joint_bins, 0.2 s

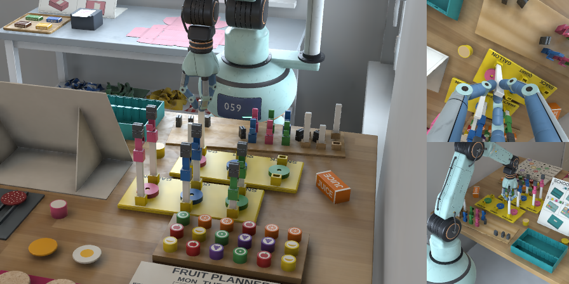R joints 3 20 101 0 52 -92, 479 -29 161, 0 0 -100, 2 100 0, 7, tips 0 -11 145, 10 5 145, -11 6 145. Torso joints 291. Base. Camera 1990 338 862, -87 -19 -46, -22 98 1

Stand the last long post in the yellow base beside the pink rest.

128 131 130 128 124 128 0 128 128 128 128 128 128 128 128 128 128 128 128 128
